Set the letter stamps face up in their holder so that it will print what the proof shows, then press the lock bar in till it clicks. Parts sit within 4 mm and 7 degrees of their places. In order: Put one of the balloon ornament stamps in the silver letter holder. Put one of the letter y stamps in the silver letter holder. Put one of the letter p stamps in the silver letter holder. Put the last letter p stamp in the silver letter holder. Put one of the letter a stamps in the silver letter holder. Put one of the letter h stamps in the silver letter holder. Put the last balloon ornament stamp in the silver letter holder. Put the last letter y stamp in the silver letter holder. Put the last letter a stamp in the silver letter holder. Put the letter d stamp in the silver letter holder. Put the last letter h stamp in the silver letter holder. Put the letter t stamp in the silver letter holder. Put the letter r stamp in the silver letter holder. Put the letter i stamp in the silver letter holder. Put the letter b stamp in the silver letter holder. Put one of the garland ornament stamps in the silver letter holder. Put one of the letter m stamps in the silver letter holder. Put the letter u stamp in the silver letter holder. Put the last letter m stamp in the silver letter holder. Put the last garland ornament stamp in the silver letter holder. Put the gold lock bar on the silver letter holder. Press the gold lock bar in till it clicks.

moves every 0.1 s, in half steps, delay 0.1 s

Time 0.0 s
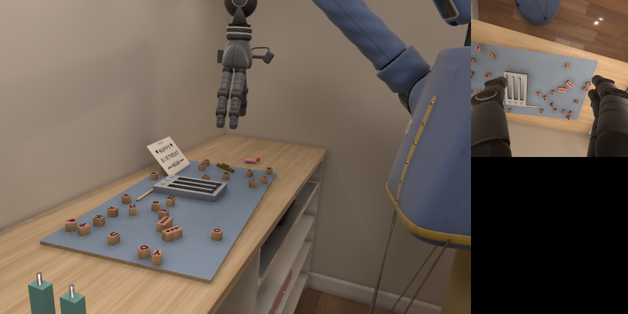C516 R504537473500600500480500402152t500408677i515590678m485590678e559430568

R502498496
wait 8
Rt500501500i500499500m500499500
Rt500509500i500491500m500491500
R500496496t500512500i500488500m500488500
Rt500511499i500489499m500489499
Rt500508499i500490499m500490499
Rt500506500i500489500m500489500
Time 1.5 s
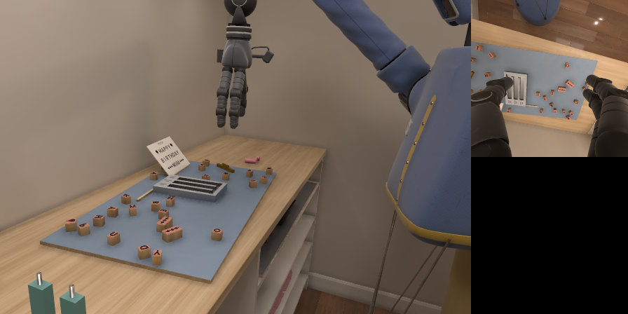C516 R504536473500600500480500402135t500420677i515578678m485578678e559430568

Rt500506500i500488500m500488500
Rt500506500i500488500m500488500
Rt500507500i500488500m500488500
R504498497t500508500i500488500m500488500
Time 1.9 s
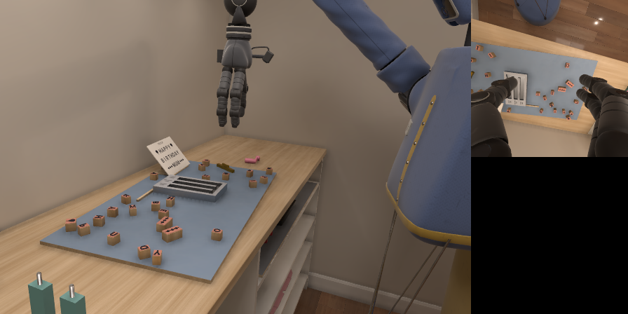C516 R504537473500600500480500402113t500428677i515564678m485564678e559430568

R505496496t500509500i500488500m500488500
Rt500509500i500488497m500488497
Rt500509500i500488492m500488492
Rt500510500i500487486m500487486
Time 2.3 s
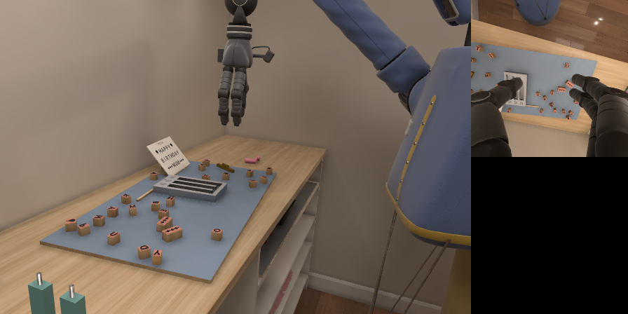C516 R504536473500600500480500402088t500438677i515549677m485549677e559430568

Rt500510500i500488486m500488486
Rt500511495i500489490m500489490 B501502500
Rt500512489i500490496m500490496 B506510500
Rt500512485 B513521499
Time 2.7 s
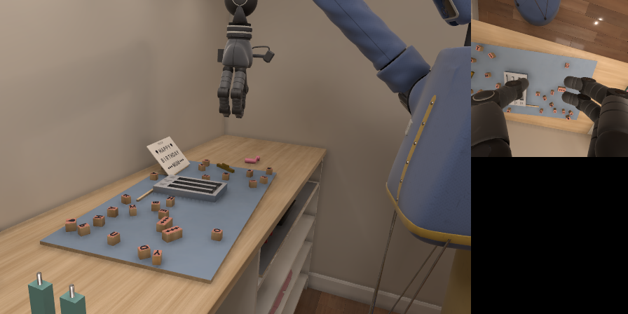C516 R504536473500600500480500402059t500451676i515532661m485532661e559430567

Rt500512487i500495500m500495500 B520532499
Rt500509493i500497500m500497500 B525541499
Rt500507497 B530548499
Rt500506499 B532551499
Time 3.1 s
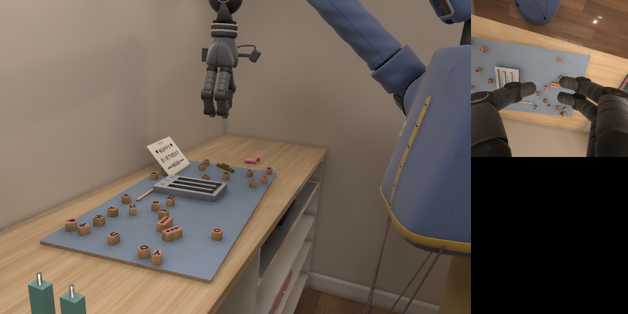C516 R493536462500600500479500402035t500467659i515525660m485525660e548430555

Rt500505500 B531552499
Rt500504500 B529548500
B526541500
B521534499
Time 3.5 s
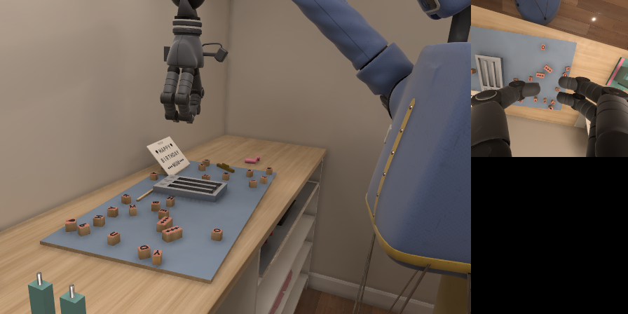C516 R475537443500600501479501402028t500473659i515524660m485524660e531430538

B514523500
B507511500
hold
hold
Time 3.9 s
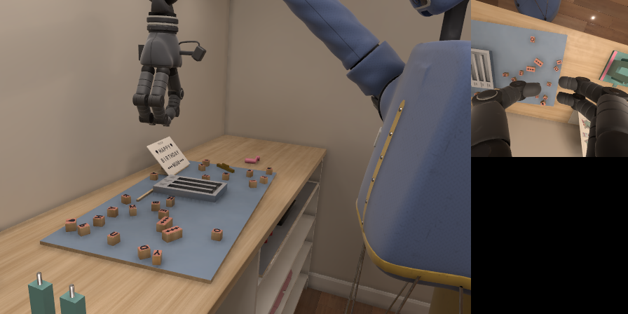C516 R467537434501600501479501402027t500474659i515524660m485524660e523430530

hold
hold
hold
hold
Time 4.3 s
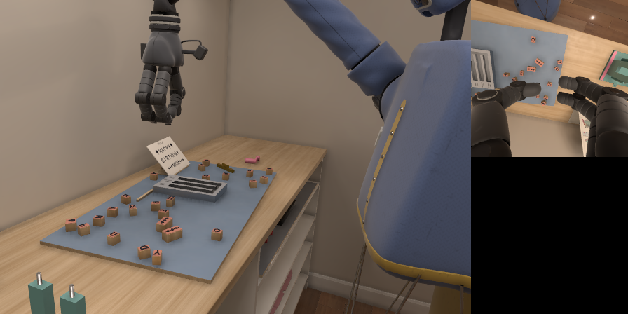C516 R467536435500600500479500402027t500474659i515524660m485524660e522430530

hold
hold
R502494496
R502486496e496490498
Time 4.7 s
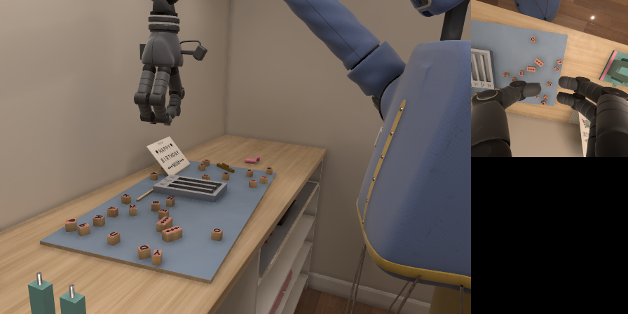C516 R467536435500600500479500402027t500474659i515524660m485524660e523430530

R502474496e496478500
R502464496e496468500
R502456496e498464499
R501446498e501458498
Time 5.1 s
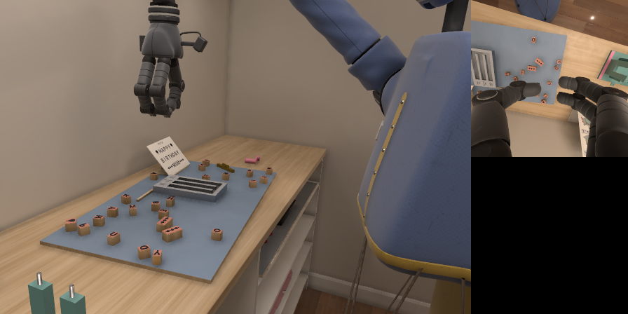C516 R467531435500600500479500402027t500474659i515524660m485524660e523425530

R501452498e498460499
R502456496e498460499
R504458497e496462498
R504456497e497462501
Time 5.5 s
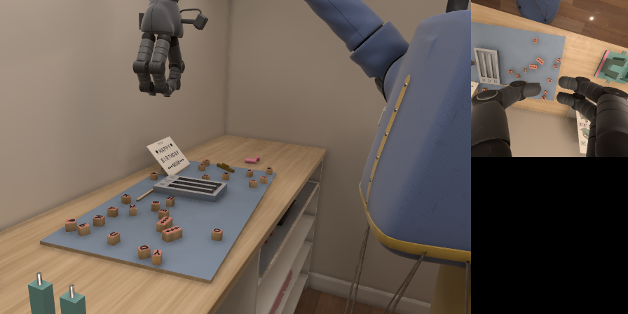C516 R467521435500600500479500402027t500474659i515524660m485524660e523416529

R502460496e496464500
R501458498e496464498
R501460498e496464498
R502458496e496464498
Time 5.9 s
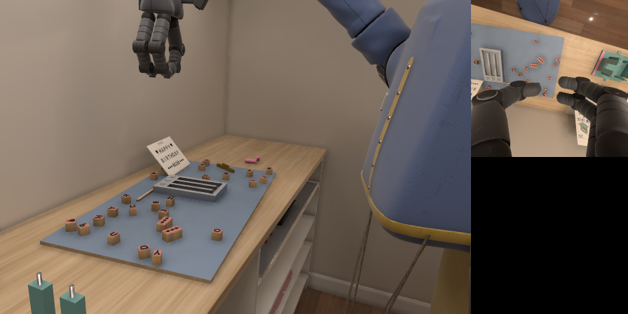C516 R467512435500600500479500402027t500474659i515524660m485524660e523407529

R502460496e496464500
R504460497e496464500
R504458497e496462500
R502456496e496462498
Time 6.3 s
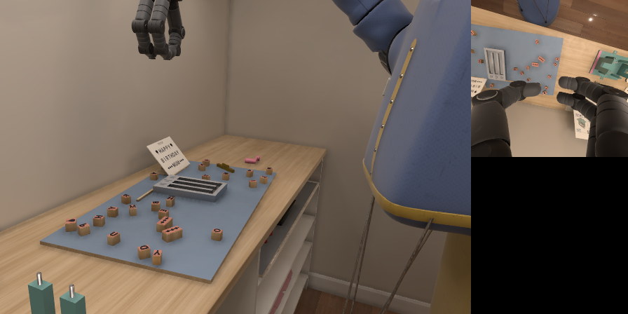C516 R467503435500600500479501402027t500474659i515524660m485524660e523398529

R502456496e496462498
R502456496e498462499
R502458496e496462498
R502460496e496464500
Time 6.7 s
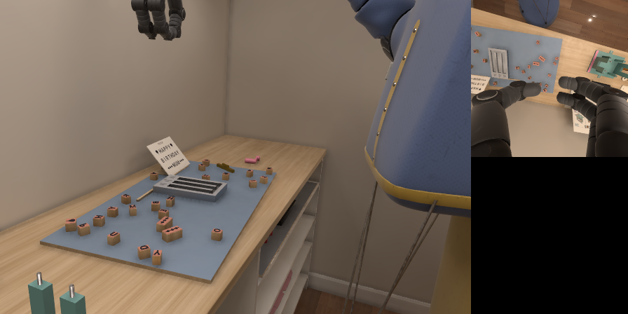C516 R467494435500600500479500402027t500474659i515524660m485524660e523389529

R502466496e493466501
R502474496e493472501
R502486496e494486499
hold
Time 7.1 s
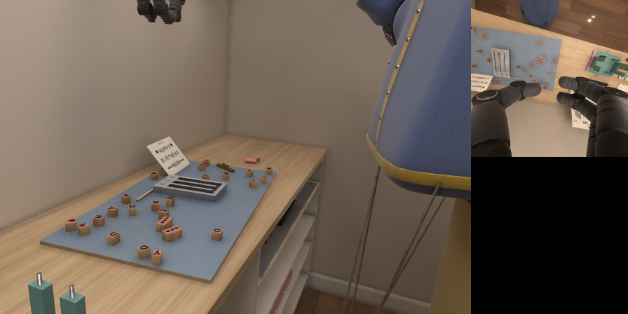C516 R467487435500600500479500402027t500474659i515524660m485524660e523381529

hold
hold
hold
R504496497
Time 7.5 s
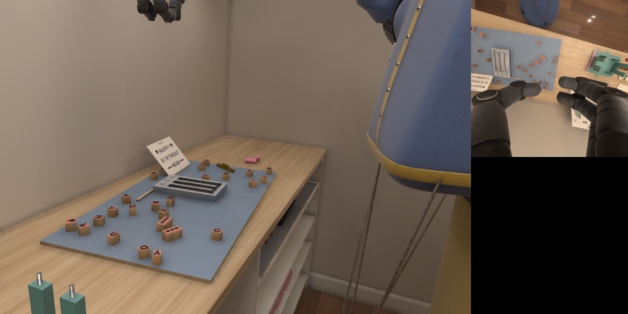C516 R467487435500600500479501402027t500474659i515524660m485524660e522380529

R504502497
R501514498
R502532505
R504552518
